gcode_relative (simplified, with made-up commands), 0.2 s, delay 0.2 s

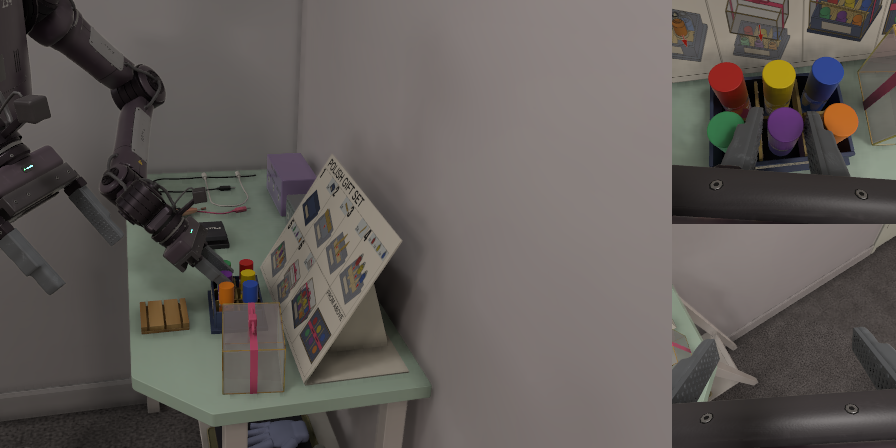R 407 -401 368, 67 -13 -73, -19 -98 0, 110. L 466 86 80, 72 6 -69, 9 -100 0, 34. Base. Camera 701 -1079 741, -2 91 -42, 100 5 6

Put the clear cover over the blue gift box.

T2 G91 G1 X0.4 Y0.4 Z14.3 A0.0 B0.0 C0.0 S39.5
